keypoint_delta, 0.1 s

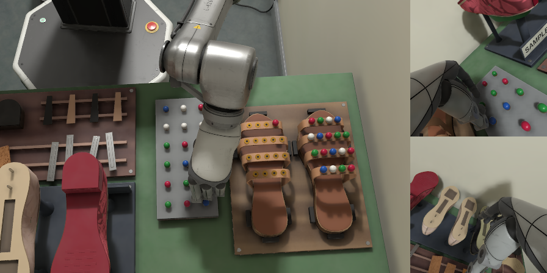R -406 538 267, 0 100 0, -9 0 -100, 104, tips 9 -10 133, 25 112 135, 7 113 135, -11 113 131. L -14 819 238, -1 100 -7, 21 7 98, 7, tips 17 -34 122, 18 -67 124, 7 -47 80, -11 -44 71. Base. Camera 839, -1 93 37, 100 2 0

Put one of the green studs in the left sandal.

R500500500 L500507500499500493501501506t501495500i501504500m500500500r500500500 B500500500
